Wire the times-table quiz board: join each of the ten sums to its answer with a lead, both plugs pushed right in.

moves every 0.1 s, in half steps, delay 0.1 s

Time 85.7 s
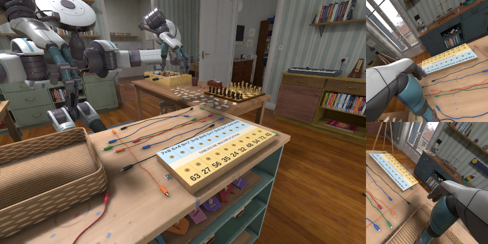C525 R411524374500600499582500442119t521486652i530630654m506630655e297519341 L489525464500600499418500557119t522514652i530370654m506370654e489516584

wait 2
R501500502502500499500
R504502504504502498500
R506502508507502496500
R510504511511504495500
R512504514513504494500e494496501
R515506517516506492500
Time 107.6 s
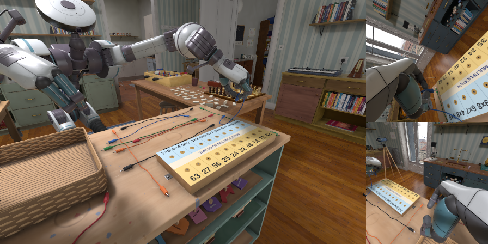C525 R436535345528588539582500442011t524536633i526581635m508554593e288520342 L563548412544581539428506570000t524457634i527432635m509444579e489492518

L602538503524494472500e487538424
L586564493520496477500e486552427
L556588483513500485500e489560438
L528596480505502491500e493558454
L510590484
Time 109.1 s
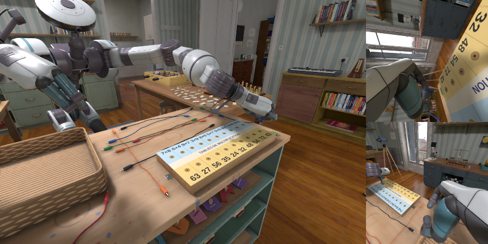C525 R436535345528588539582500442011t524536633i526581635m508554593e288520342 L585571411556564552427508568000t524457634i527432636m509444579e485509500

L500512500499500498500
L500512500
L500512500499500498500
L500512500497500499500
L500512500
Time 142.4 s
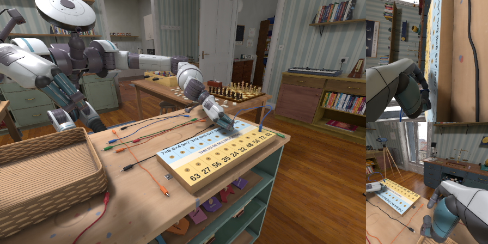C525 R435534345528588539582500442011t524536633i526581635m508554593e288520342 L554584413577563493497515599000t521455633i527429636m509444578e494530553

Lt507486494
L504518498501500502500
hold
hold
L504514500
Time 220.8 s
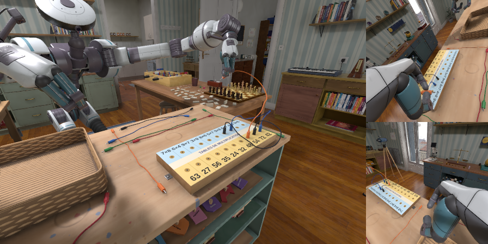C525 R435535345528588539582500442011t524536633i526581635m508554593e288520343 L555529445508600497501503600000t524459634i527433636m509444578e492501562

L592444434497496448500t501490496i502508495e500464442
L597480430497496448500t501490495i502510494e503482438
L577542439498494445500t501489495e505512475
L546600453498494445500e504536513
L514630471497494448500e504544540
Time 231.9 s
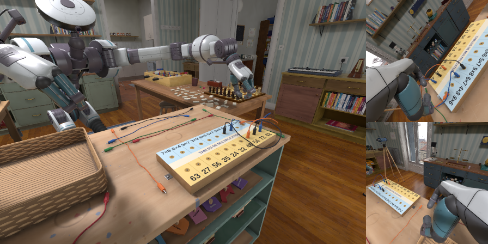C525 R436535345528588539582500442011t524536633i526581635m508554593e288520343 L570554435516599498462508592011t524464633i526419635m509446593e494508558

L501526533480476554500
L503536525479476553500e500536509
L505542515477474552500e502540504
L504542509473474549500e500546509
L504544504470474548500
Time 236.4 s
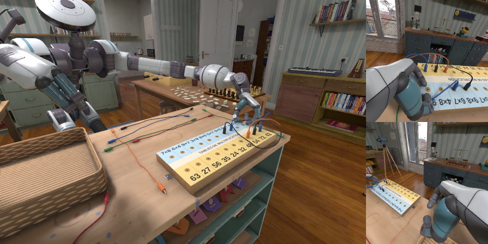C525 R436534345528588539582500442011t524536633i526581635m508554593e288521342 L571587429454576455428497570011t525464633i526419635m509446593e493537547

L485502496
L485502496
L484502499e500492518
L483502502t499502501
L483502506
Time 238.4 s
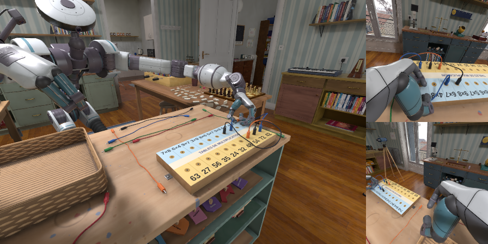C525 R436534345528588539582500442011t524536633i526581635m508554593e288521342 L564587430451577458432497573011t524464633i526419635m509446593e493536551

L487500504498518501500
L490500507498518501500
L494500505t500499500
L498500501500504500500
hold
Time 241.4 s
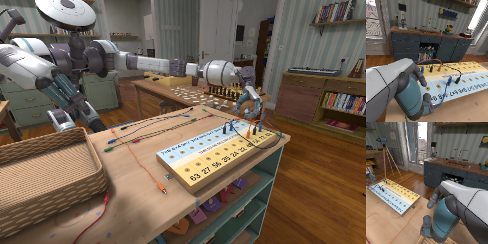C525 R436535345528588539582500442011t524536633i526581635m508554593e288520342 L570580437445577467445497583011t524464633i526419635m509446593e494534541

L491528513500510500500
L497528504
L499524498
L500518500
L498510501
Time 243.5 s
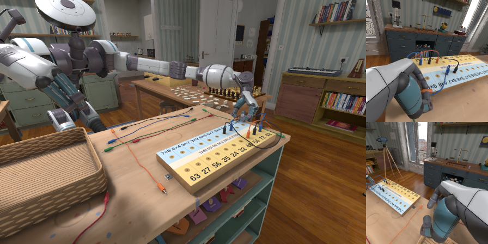C525 R436534345528588539582500442011t524536633i526581635m508554593e288520343 L568587440444577469449498586000t524458634i527431636m509446593e493537539

Lt500493496i501506496m500500497
Lt501489495i502509495m500501496
Lt501488495
Lm500500496
Li501508495m500500496
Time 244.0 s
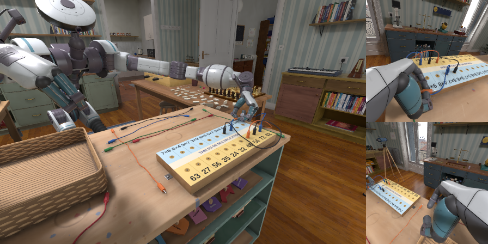C525 R436534345528588539582500442011t524536633i526581635m508554593e288520343 L568587440444577469449498586000t524458634i529432635m509446588e493537539

Li500509495m500500496
Lm500500496
Lm500500496
hold
Lm500500496
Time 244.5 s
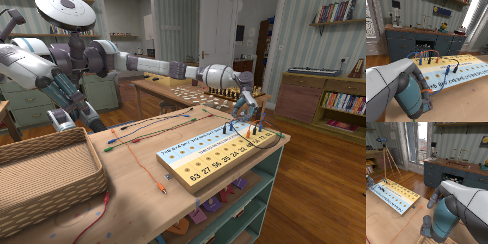C525 R436534345528588539582500442011t524536633i526581635m508554593e288520342 L568587440444577469449498586000t524458634i527432635m509446582e493537539

L501498497
L500484491
L501464484m500498499
L499446480503504492500t501490496i502508496m500498499e506462495
L500440482508510480500t500493497i501505497
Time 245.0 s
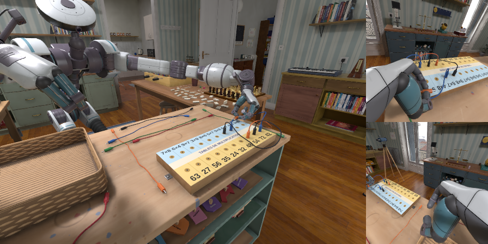C525 R436535345528588539582500442011t524536633i526581635m508554593e288521342 L568581437445578470450498587000t524457634i527432635m509444579e493534538

L498442487514518466500i501505498
L499450489518522455500t500494498i500504498
L498456492519524448500
L498458492517526445500
L498460492516526443500t501494497i501505497
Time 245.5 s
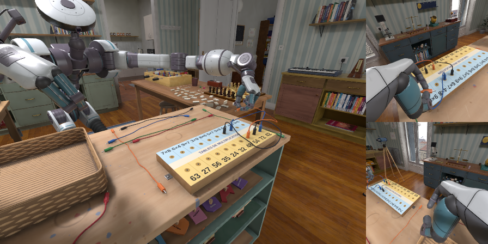C525 R436535345528588539582500442011t524536633i526581635m508554593e288521342 L569571436470595488464500593000t524457634i527431636m509444578e495524540

L499460494515524444500i501506497e501454538
L498458492510524444500e499456543
L502460495507524443500t501493497e498466546
L505462493503524443500i501507496e499478543
L510468493501524444500t501492496e498484541
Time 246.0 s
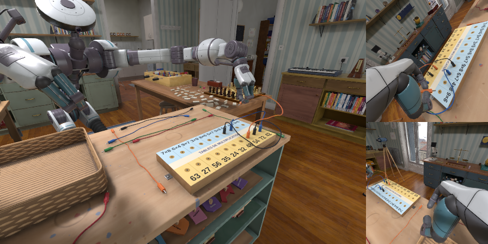C525 R435534345528588539582500442011t524536633i526581635m508554593e288521342 L572560434523597499488504599000t524457634i527431636m509444578e495512552

L513470489498524443500e496488542
L516476488496524442500t501491496i502508496
L514492484494524443500
L508512480493522445500i502509495
L491546478492516457500t501490495i501510495
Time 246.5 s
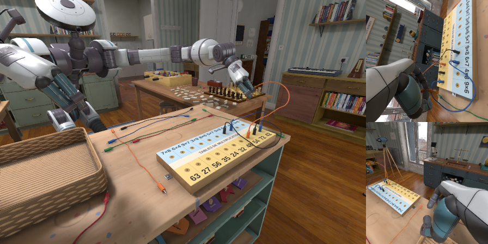C525 R435534345528588539582500442011t524536633i526581635m508554593e288520343 L577555430565575488511506599000t524457634i528431636m509444578e494513561

L480574477492512470500t501489495
L477590480495506485500e499544507
L488586488t501491496i502508495
L493570495t501492496
L497556499t501495497i501505497
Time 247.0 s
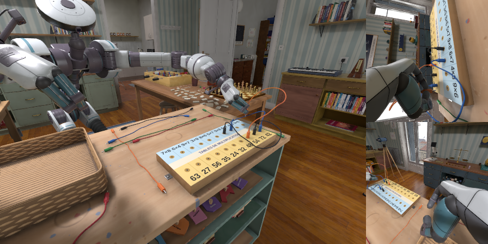C525 R436535345528588539582500442011t524536633i526581635m508554593e288521342 L574573426574565482517508598000t524457634i528431636m509444578e493524563

L498530501
L500512500t500495498
hold
hold
hold
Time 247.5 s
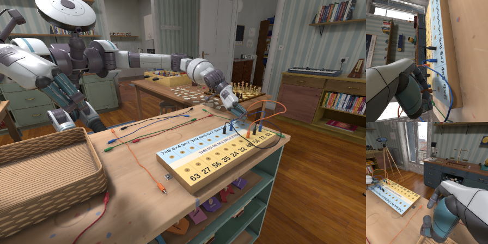C525 R436534345528588539582500442011t524536633i526581635m508554593e288521342 L573577426574564482517508598000t524457634i527432636m509444578e493526563

Lt501494497
hold
Lt501493497
Li501506497
hold
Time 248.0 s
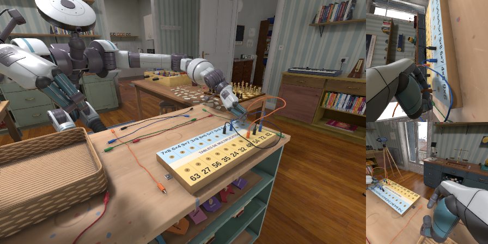C525 R436534345528588539582500442011t524536633i526581635m508554593e288521342 L573577426574565482517508598000t524457634i527431636m509444578e493526563

hold
hold
hold
hold
L497504499
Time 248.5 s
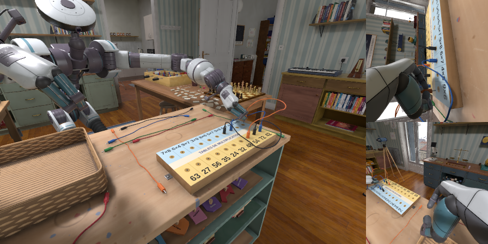C525 R436534345528588539582500442011t524536633i526581635m508554593e288521342 L573577426574565482517508598000t524457634i527431636m509444578e493526563

L495508498
L495510498
L497510499
L496510502
L496510502
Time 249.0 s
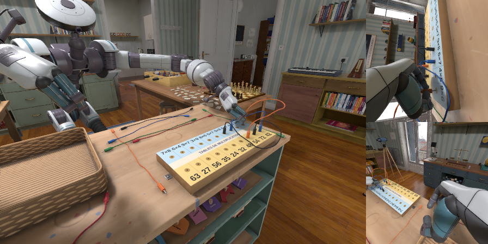C525 R436534345528588539582500442011t524536633i526581635m508554593e288521342 L573579425574565482517508598000t524457634i527431636m509444578e493527563

hold
hold
Lt501492497i502507496
hold
Lt501491496i502508495
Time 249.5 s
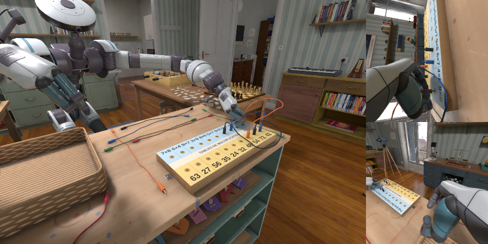C525 R436534345528588539582500442011t524536633i526581635m508554593e288521342 L572580426574565482517508598000t524457634i528431636m509444578e493528563

Lt501490496i501509495
Lt501490495i501510494
L501506502
L501510502
L501514502t501491496i502509495
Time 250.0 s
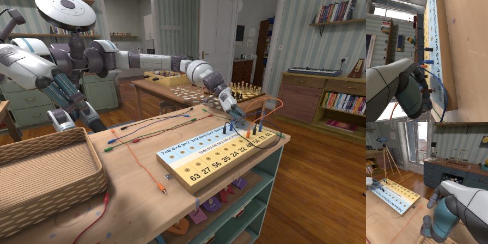C525 R435534345528588539582500442011t524536633i526581635m508554593e288521342 L572580426574564482517508598000t524457633i527431636m509444578e493528563

L501518502t501490495i502510494
L502520499
hold
hold
hold
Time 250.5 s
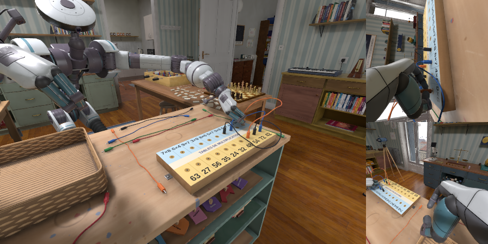C525 R435534345528588539582500442011t524536633i526581635m508554593e288521342 L572582426574564481517508598000t523457633i527431635m509444578e493529563

hold
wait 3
L501504502t502489496i502510495
L503498501t502492497i501507496m500501502
L506490499t501497498i500500498m500502508
L509484500t500502499i499494499m500501508
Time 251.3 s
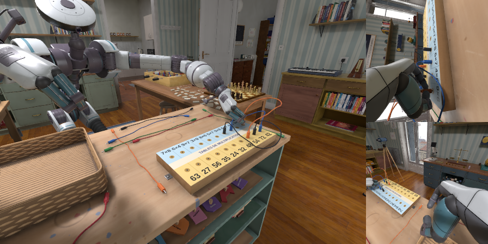C525 R436535345528588539582500442011t524536633i526581635m508554593e288521342 L573581426574565482517508598000t524456633i527431635m509445581e493528563

L508478498t500503500i499493500m500502510e501480497
L508474498t500504500i499493500m499499508
L505482497i500497501m499500506
Lt500501500
Li500501500m500500501
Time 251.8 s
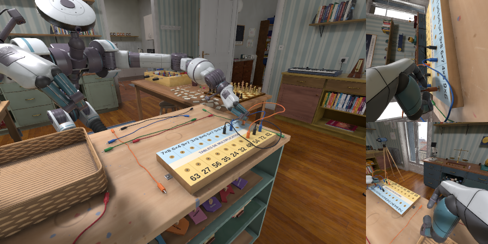C525 R435534345528588539582500442011t524536633i526581635m508554593e288520343 L574577425574565482517508598005t524460633i527423636m508446593e493525562

hold
hold
hold
hold
hold
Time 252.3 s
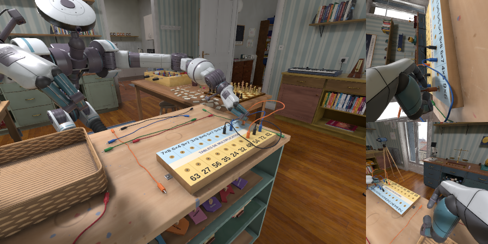C525 R436534345528588539582500442011t524536633i526581635m508554593e288520343 L574577425574565482517508598005t524460633i526423635m508446593e493525562

Lt500497500i501504500
Lt500495500i501505500
Li501505500
Lt500497500i500505500
Lt500497500i500505500
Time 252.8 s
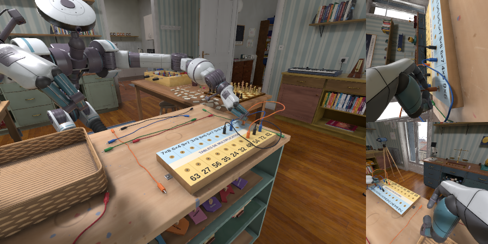C525 R436534345528588539582500442011t524536633i526581635m508554593e288520343 L574577425574565482517508598000t524456633i527429636m508446593e493525562

Lt500501500i500505500
Lt501498498i501503498m500500499
Lt501494496i501506495m500500496
Lt501490494i502508494
Lt501490495m500500496
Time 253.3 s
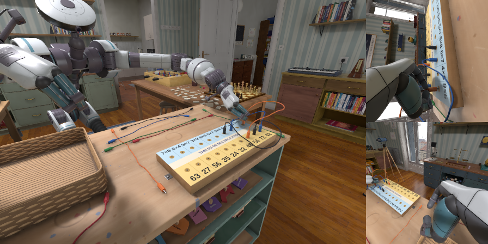C525 R436534345528588539582500442011t524536633i526581635m508554593e288520343 L574577426574565482517508598000t524455632i528432634m508446590e493525562

Lt501489496i502509496m500500496
L500502500t501489495m500500496
L500504500i501510495m500500496
L500508500t502488494i502511494m500500496
L500512500t502487493i502512493m500500496
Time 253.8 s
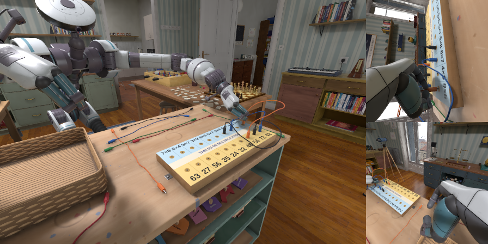C525 R436534345528588539582500442011t524536633i526581635m508554593e288520343 L574577425574564482517508598000t523455633i528432635m508446584e493525562

L500518500t503486493i503513493m500500496
L503522501
L503528501m500499498
L503532505
hold
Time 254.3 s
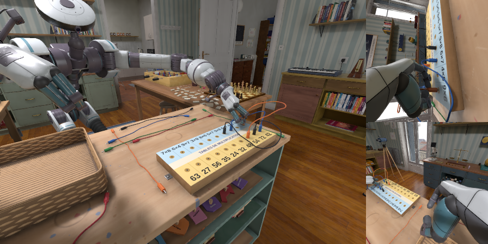C525 R435534345528588539582500442011t524536633i526581635m508554593e288520342 L574578424574564481517510598000t522453631i537432636m508445580e493527561

hold
hold
hold
hold
hold
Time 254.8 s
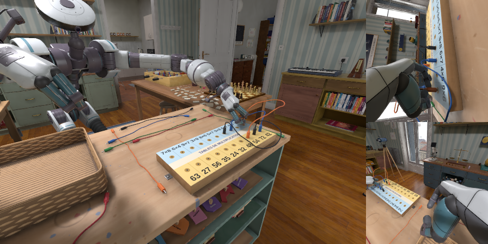C525 R435534345528588539582500442011t524536633i526581635m508554593e288520343 L574579424574564480517510598000t521452631i537432636m508445579e493527561

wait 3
L505528511
L507528514
L507530514
hold
hold
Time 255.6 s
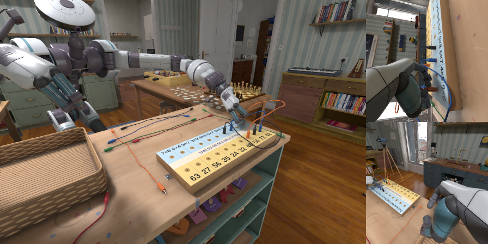C525 R435534345528588539582500442011t524536633i526581635m508554593e288520342 L574579425574564480517510598000t521452630i537431636m508445579e493527562

L507528510
hold
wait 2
L509530513
L511532517
hold
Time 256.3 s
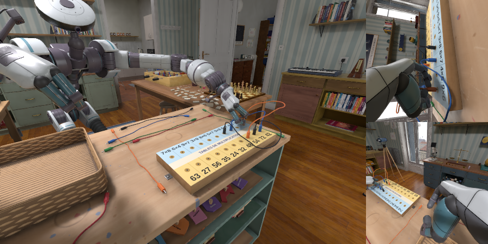C525 R435534345528588539582500442011t524536633i526581635m508554593e288520343 L574579425574564480517510598000t522452630i538431636m508445579e493527562

hold
hold
hold
L508524512
hold
Re494480501
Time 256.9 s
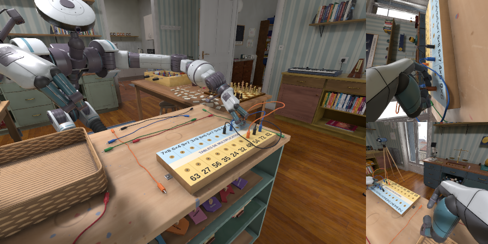C525 R435534345528588539582500442011t524536633i526581635m508554593e288520343 L575580425574564480517510598000t522451630i538430636m508445579e493527562

Re494474501
Re492470502
Re492476502
Re490472503
Re492474502
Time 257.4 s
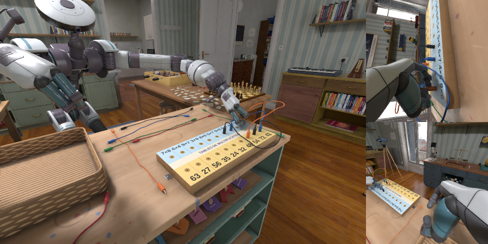C525 R435534345528588539582500442011t524536633i526581635m508554593e286514343 L575580425574564480517510598000t522451630i538430636m508445579e493528562

Re496470502
R504502500e496476502
Re495474503 Le500498500
Re496472504
Re496472504
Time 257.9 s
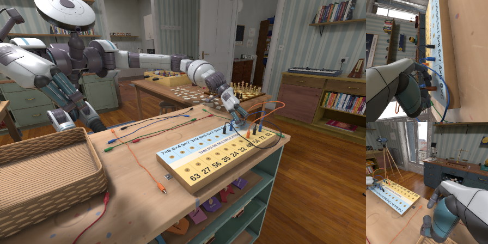C525 R435534345528588540582500442011t524536633i526581635m508554593e285507344 L575580425574564480517510598000t522451630i538430636m508445579e493527562

Re497476504
Re497478504
Re496474504
Re494470505
Re500472504
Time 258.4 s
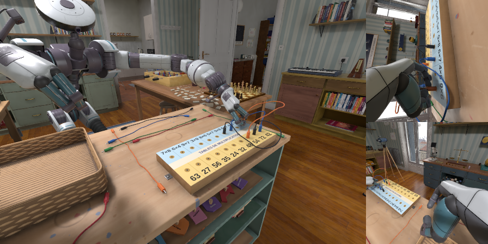C525 R435534345528587540582500442011t524536633i526581635m508554593e284500345 L575580425574564480517510598000t522451630i538430636m508445579e493527562

Re498470505
Re498472505
hold
hold
hold
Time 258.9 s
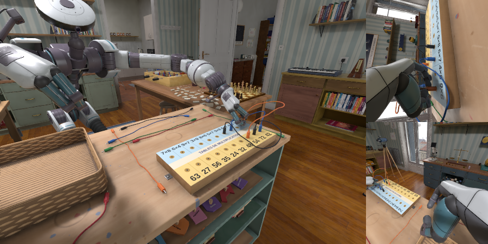C525 R435534345528587540582500442011t524536633i526581635m508554593e284495346 L575580425574564480517510598000t522451630i538430636m508445579e493527562

R514504515 L506518508i492514492m500499499
R528508535500502500500e517508494 L503512505t503495498i491509494m500500502
R545514558502504499500e532520488 L503504501t503505501i492499497m500501508
R555518571502506499500e548526485 L503496496t502511503i497492499m500500510
R566522588504506498500 L503494496t502512503i498490499m500500508
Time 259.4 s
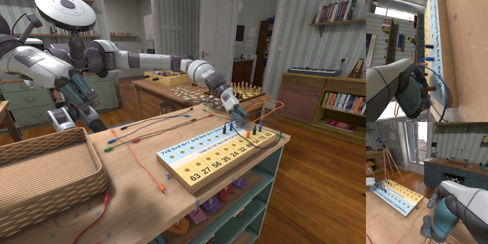C525 R443537355529587540580500440011t524536633i526581635m508554593e290498344 L575580426574565482517508598000t523455631i528428634m508445586e493526562

R577524605504506498500 L499496498t502511503i498490501m500500507
R582526616504508496500e590478493 L487484502t501505501i498496501
R583524617503508496500e601476497 L480466505t501501500
R583524617503508496500e609482499 L479438506i500501500
R583524617504508496500e619484506 L483416506t500499500
